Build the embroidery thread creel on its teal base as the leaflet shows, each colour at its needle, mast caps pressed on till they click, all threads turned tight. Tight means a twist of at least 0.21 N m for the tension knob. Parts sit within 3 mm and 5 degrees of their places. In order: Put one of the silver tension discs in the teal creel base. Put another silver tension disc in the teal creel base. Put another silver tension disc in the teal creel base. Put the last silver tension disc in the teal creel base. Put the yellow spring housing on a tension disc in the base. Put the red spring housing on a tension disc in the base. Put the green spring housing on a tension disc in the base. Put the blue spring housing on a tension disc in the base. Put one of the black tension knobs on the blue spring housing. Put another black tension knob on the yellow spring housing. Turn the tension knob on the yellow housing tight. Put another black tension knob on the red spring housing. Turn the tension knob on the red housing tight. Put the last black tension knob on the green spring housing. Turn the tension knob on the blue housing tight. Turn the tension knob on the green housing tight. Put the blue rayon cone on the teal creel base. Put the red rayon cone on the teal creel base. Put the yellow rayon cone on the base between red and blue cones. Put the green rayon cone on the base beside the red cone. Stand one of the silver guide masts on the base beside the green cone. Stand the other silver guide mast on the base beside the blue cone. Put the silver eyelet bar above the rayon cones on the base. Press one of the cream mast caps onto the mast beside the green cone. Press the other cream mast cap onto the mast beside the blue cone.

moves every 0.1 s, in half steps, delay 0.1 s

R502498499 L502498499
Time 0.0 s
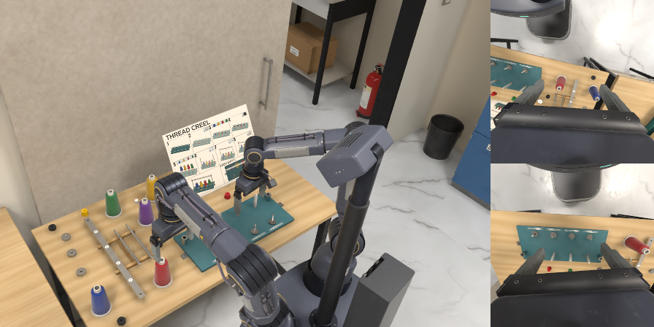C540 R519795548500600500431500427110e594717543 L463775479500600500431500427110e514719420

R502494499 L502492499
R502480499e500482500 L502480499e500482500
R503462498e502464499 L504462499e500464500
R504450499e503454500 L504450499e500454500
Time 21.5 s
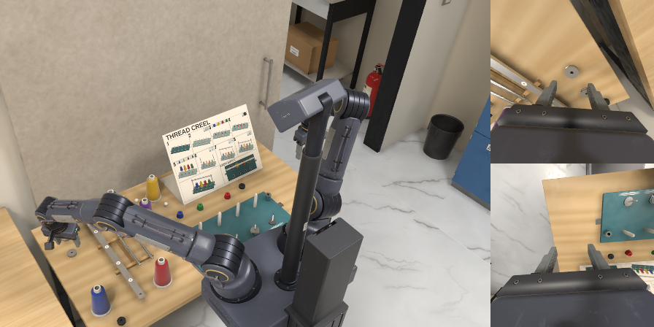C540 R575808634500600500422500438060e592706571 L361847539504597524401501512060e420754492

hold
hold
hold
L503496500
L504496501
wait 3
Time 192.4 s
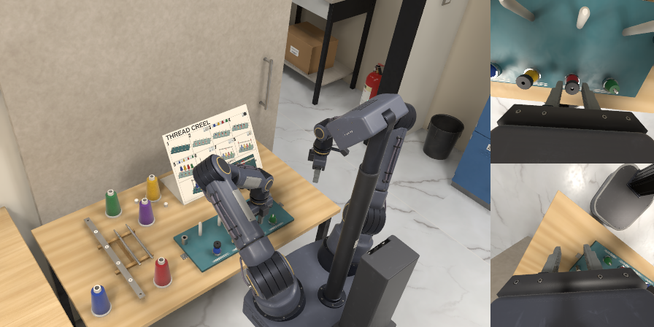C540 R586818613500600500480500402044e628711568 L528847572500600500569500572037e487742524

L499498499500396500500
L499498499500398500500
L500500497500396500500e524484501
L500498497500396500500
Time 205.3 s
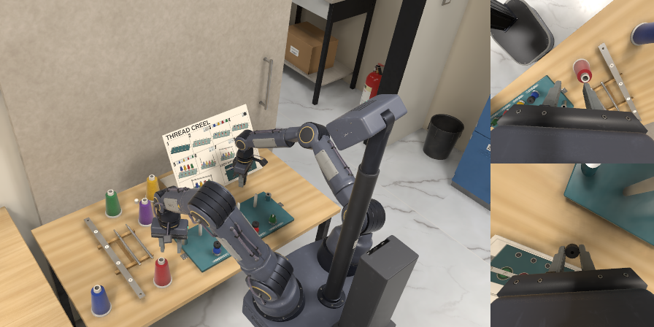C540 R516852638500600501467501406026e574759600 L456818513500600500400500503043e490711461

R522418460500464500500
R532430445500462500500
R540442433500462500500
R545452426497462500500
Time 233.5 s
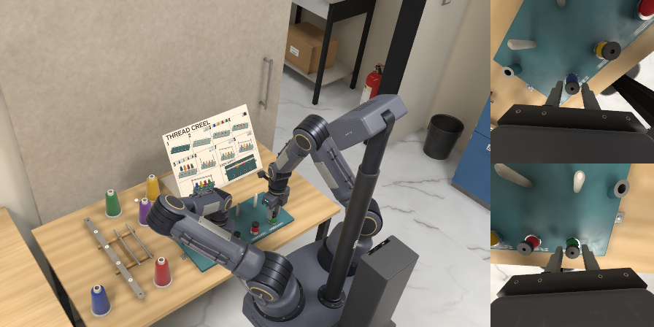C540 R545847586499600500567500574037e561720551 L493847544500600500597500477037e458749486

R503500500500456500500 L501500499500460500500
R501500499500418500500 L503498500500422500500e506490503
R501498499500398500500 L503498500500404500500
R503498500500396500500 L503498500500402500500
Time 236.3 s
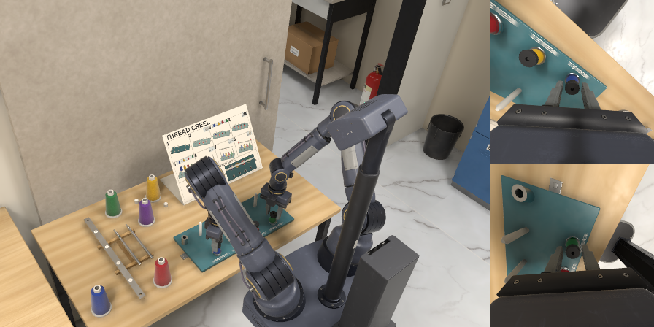C540 R546847587500600500591500458037e596729591 L493847544500600500475500403037e484724500

R500498497501438501500 L500500497500444500500
L501500499500480500500
hold
R501500499500500500475 L501498499500500500475
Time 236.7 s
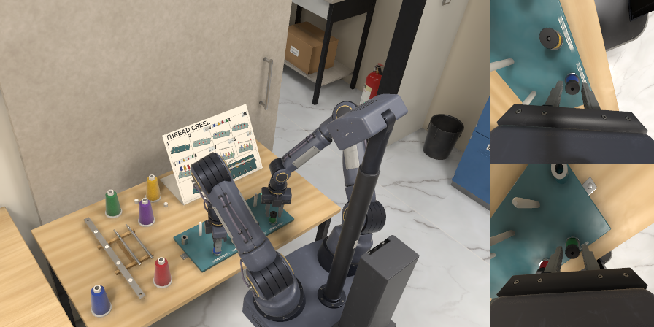C540 R546847586500600501600500505037e599731593 L493847544501600500519499402037e487722502

hold
hold
hold
hold
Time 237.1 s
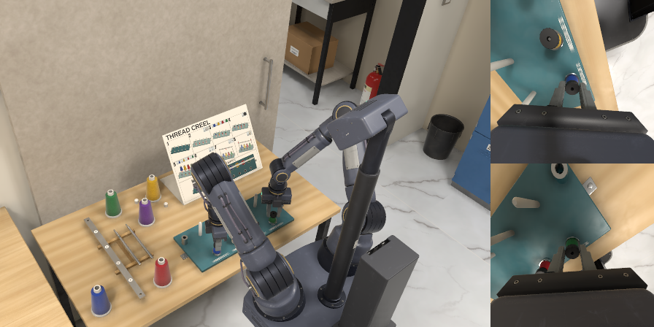C540 R546847586500600501600500505028e599731593 L493847544501600499519499402027e487722502

hold
R501498499500508500500 L501500499501508501500
R501498499500544500500 L501500499501542501500
R501498499500584500500 L501500499500578500500
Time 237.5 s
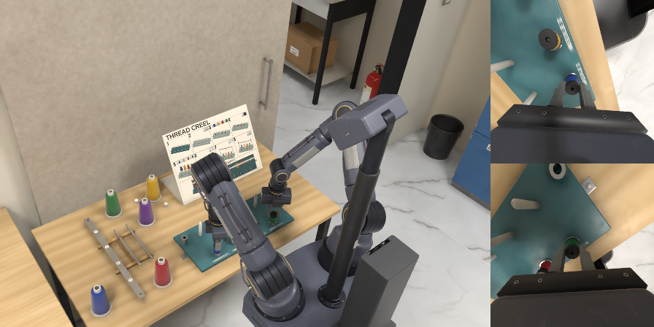C540 R546847586500600501600500499027e599731593 L493847544500600499514499401027e487722502

R500498497500602500500 L501500499500596500500
R499498499500604500500e484488485 L501500499501596499500e466518483
R499498499500606500500 L501500499501600499500
R499498499500604500500 L501500499500598500500
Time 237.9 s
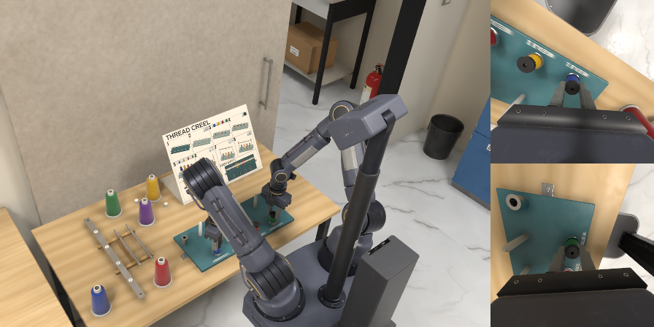C540 R546847586500600500573500431027e595728590 L493847544500600499447500415027e482725499

R499498499500606500500 L501500499500600500500
R499498499500606500500 L501500499500598500500e470520485
R499498499500608500500 L501500499500600500500
R497498500500606500500 L501500499500598500500
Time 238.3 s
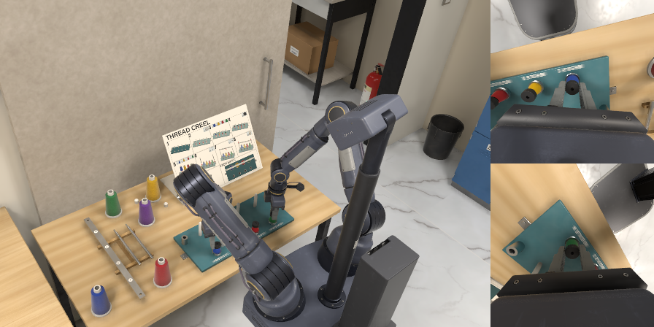C540 R546847586501600500502500400027e591724585 L493847544500600500404500473027e476729496

R499498501500604500500 L501500499500598500500
R499498501500606500500 L501500499500600500500
R499498501501606501500 L501500499500600500500
R499498501501608501500 L501500499500600500500e474524486
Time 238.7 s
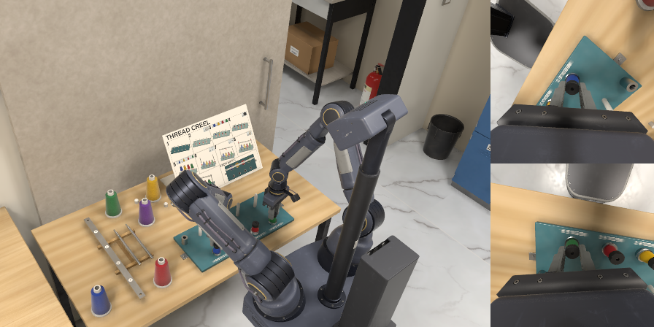C540 R546847586501600499432500427027e586722579 L493847544500600500410500544027e472732494

R499498501501608501500 L501500499500600500500
R499498501501604501500 L501500499500598500500
R499498501500606500500 L501500499500600500500
R500498503500608500500 L501500499500600500500
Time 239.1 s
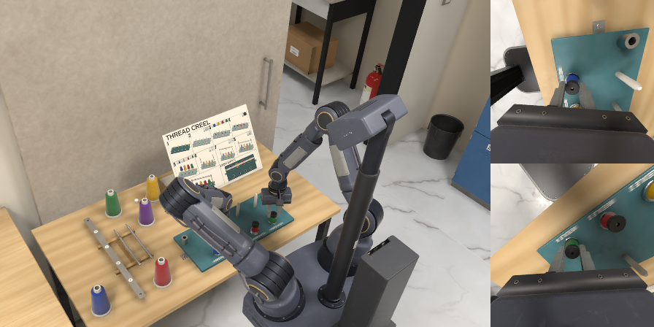C540 R546847586500600499400500496027e580719573 L493847544500600500462500593027e467737491

R500498503501608499500 L501500499500600500500e479524490
R500498503501604499500 L501500499500598500500
R501498501501604499500 L501500499500598500500
R501498501501604499500e474500469 L501500499500598500500
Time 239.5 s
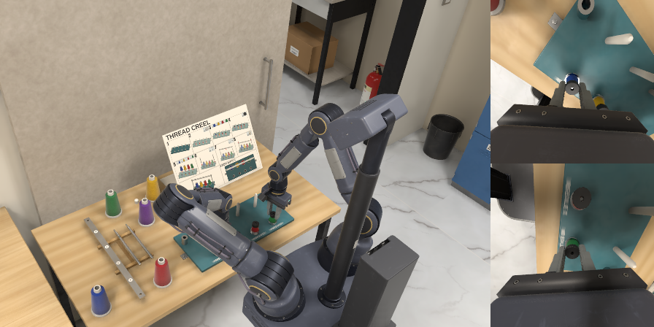C540 R545847586499600499427500569027e574718567 L493847544500600500535500594027e463741489

R501498501501606499500 L501500499500598500500
R501498501501604499500 L501500499500598500500e486524492
R501498501501606499500 L501500499500600500500
R501498501500604500500 L501500499500598500500
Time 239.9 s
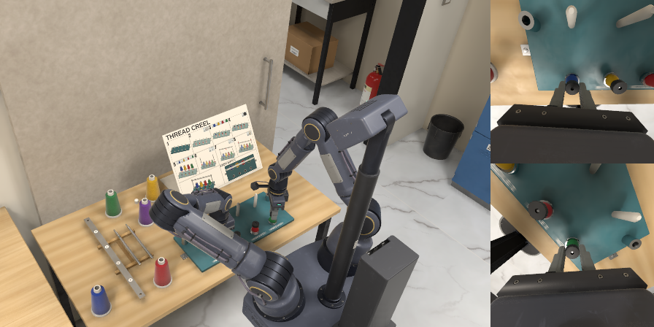C540 R545847586499600500496500600027e569718560 L493847544500600500588500547027e461745487

R503498500500606500500 L501500499500600500500e486522494
R503498500500598500500 L501500499500590500500
R503498500500564500500 L501500499500558500500
L501500499500520500500
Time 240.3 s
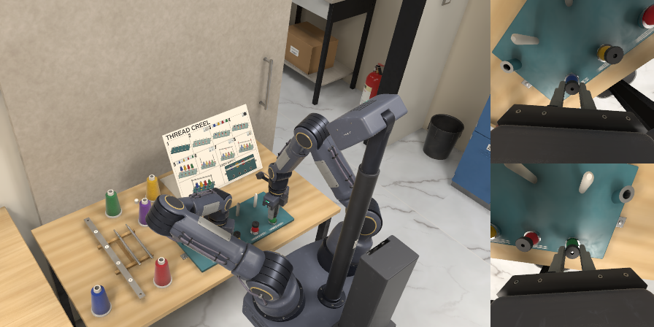C540 R545847586499600500564500576027e562720553 L493847544500600500598500481027e458749486

hold
hold
R501498499500500500510 L501500499500500500511
hold
hold
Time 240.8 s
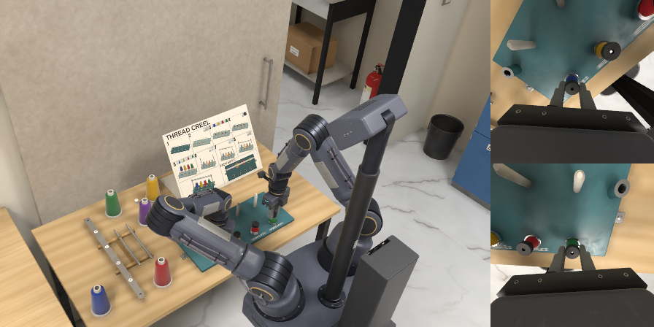C540 R545847586499600500567500574027e561720552 L493847544501600500597499477027e458749486

hold
hold
hold
R503500500500476500500 L501498499500478500500
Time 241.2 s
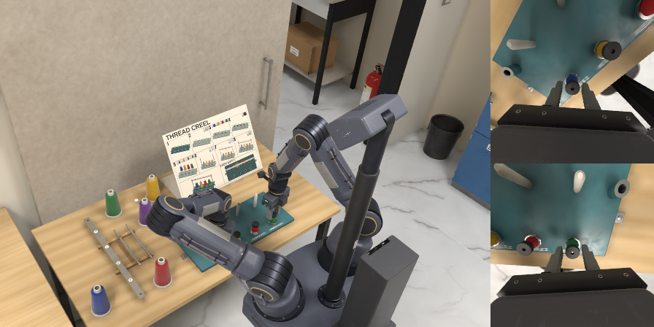C540 R545847586499600500567500574037e561720551 L493847544501600500597499477038e458749486

R503500500500434500500 L501498499500438500500
R501498499500406500500 L503498500501412501500e509488506
R501498499500398500500 L501498501501404501500
R501498499500394500500 L501498499500400500500
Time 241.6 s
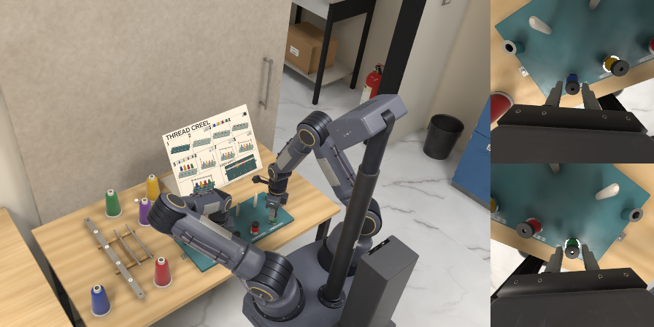C540 R545847586500600500522500597037e564719555 L493847544500600501597500524038e459747486

R503500500500394500500 L501498499500402500500
R503500500500396500500 L503498500500402500500e511482508
R501500499500394500500 L503498500500400500500
R501498499500394500500 L501498499500400500500
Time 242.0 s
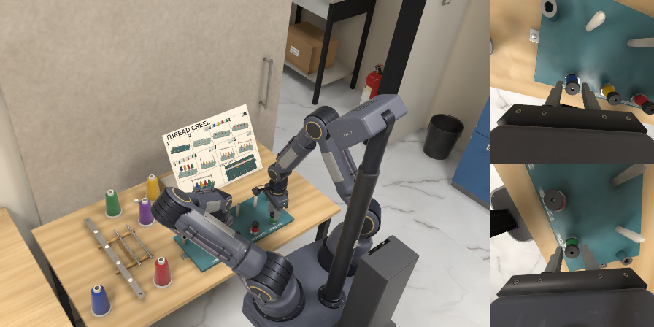C540 R546847586500600500447500585037e570718562 L493847544500600501556500583038e462743488

R501498499500394500500 L501498499500400500500e513486510
R501498499500396500500 L501498499500402500500
R501498499500396500500 L501500499500402500500
R503500500500394500500 L503498500500400500500
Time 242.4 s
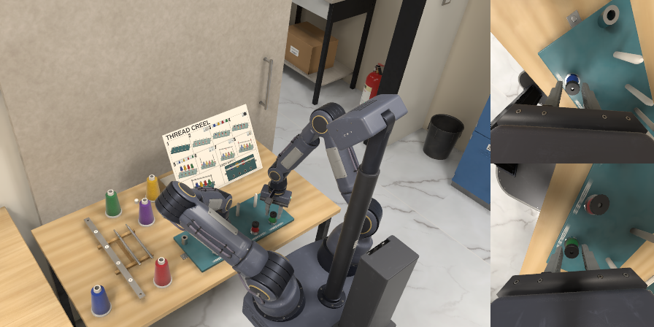C540 R545847586500600500401500513037e577719570 L492847544500600500478500597038e466738491

R503500500500396500500 L503498500500400500500
R501498499500396500500 L501498499500402500500e513488510
R501498499500396500500 L501498499500402500500
R501500499499398499500 L501498499500404500500
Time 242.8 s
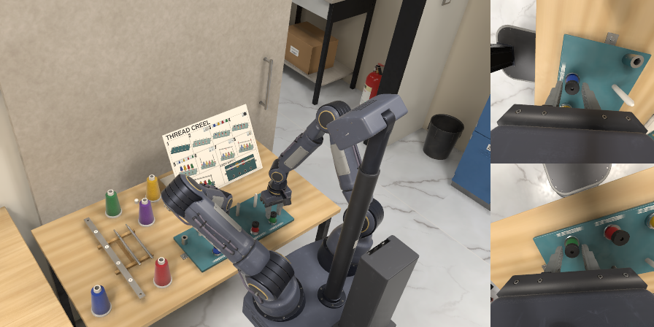C540 R545847586500600500421500439037e583720576 L493847544500600500418500557038e469734493

R501500499499394499500 L501498499500402500500
R501500499500396500500 L501500499500402500500
R501498499500394500500 L501500499500400500500
R501498499500396500500 L501498499500402500500
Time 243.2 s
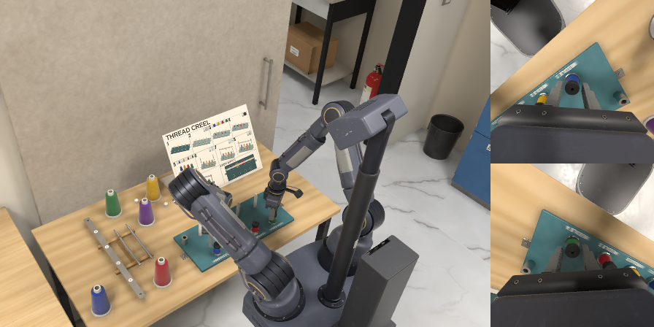C540 R545847586501600500477500403037e587722581 L493847544499600500400499497038e473731495

R501498499500394500500e529520531 L501498499500400500500e517488508
R501500499500394500500 L501498499500400500500
R501500499500396500500 L501500499500402500500
R501500499500394500500 L501498499500402500500
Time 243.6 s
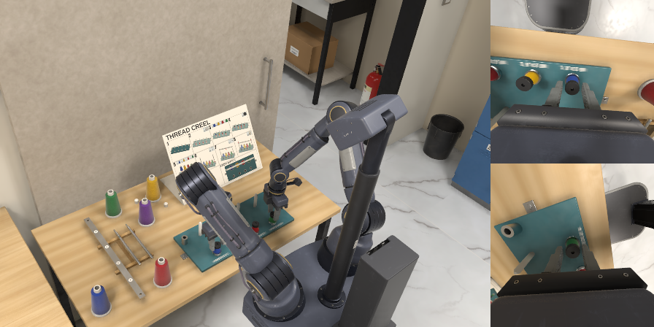C540 R545847586501600500552500415037e592726587 L493847544500600499428499431038e478728497

R501498499500394500500 L501498499500400500500
R501498499499396501500 L500498500500400500500
R501500499499396501500 L501500499501402501500
R501500499500418500500 L501500499501426501500e516492510
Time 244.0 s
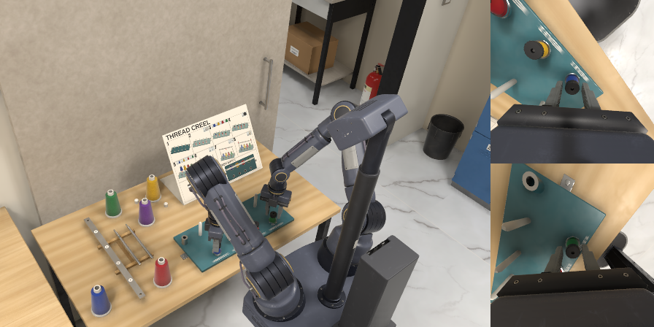C540 R546847586500600500597500476037e597730591 L493847544500600499494499400038e484724501

R501498499500460500500 L501498499500464500500
R500498497501490501500 L500498497500490500500
hold
R501498499500500500475 L501500499500500500475
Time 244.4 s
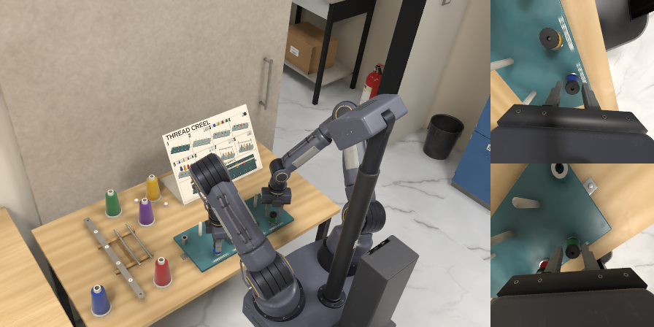C540 R545847586500600500600500505037e599731593 L493847544500600500520500402038e486723502

hold
hold
hold
R501500499
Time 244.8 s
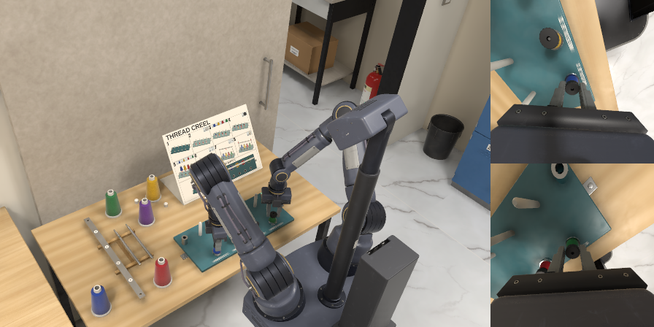C540 R546847586500600500600500504027e599731594 L493847544500600499520499402027e486723502

hold
R500500497500524500500 L501498499501524499500
R500500497500566500500 L501498499501562499500
R500500497500594500500 L501498499500588500500
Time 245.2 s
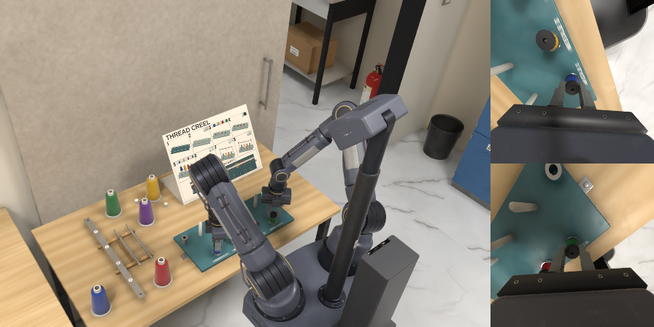C540 R546847586500600500600500491026e598731593 L493847544500600499506499400026e486723502

R500500497500604500500 L501498499500596500500
R499500499500604500500 L501498499501598499500
R499500499500604500500 L501498499501598499500
R499500499500606500500e479488482 L501498499500598500500
